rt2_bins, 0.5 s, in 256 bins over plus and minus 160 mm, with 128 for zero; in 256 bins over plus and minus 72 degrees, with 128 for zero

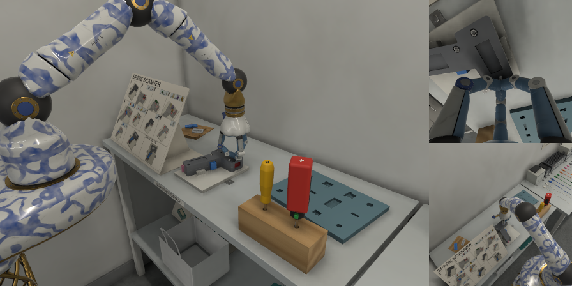R 577 -110 852, 0 1 -100, 60 -80 -1, 0, tips 0 -4 131, 5 3 132, -5 4 132. Base. Camera -13 -743 1303, 57 71 -42, 77 -64 -5

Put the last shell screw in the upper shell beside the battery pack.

0 128 128 133 128 128 128 255 128 128 128 127 127 128 128 128 128 128 128 128
